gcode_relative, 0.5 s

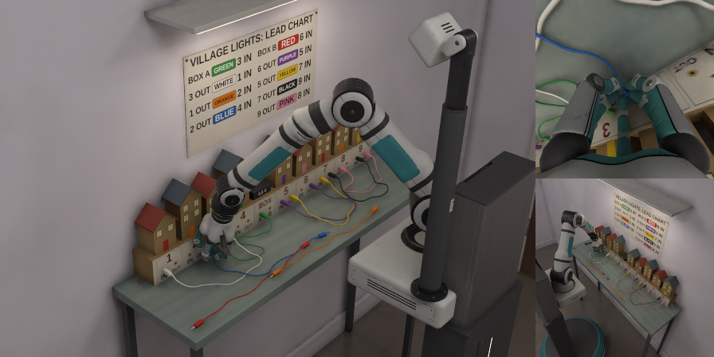R 564 316 900, 32 0 -95, 95 2 32, 15, tips 0 -18 147, 16 -5 147, 11 9 145, -11 10 145, -16 -5 147. Base. Camera -799 1597 2229, 58 -64 -50, -74 -67 1

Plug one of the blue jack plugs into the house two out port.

G91 G1 X4.4 Y-0.1 Z2.1 A-0.2 B-2.2 C0.1 S21.8
M100 (thumb) 0.0 2.4 -1.4
M100 (middle) -2.1 4.6 1.2
M100 (ring) 0.9 3.5 1.1
